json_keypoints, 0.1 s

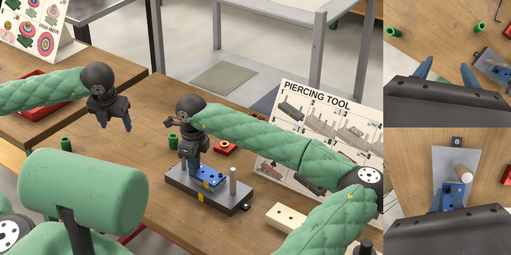R 655 149 74, 0 0 -100, 99 16 0, 20. L 603 383 182, 29 8 -95, 26 -97 0, 68. Camera -406 -551 1149, 67 45 -59, 52 -85 -4
{"right": {"points": [655.2, 149.6, 194.2, 635.4, 146.3, 74.2, 674.8, 152.5, 74.1]}, "left": {"points": [568.2, 373.0, 296.5, 614.2, 340.3, 181.9, 591.5, 425.1, 182.2]}}

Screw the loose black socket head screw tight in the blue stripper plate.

{"right": {"points": [655.9, 149.8, 193.6, 639.8, 137.6, 73.6, 671.9, 161.2, 73.5]}, "left": {"points": [568.2, 373.0, 296.4, 614.2, 340.3, 181.8, 591.5, 425.1, 182.1]}}
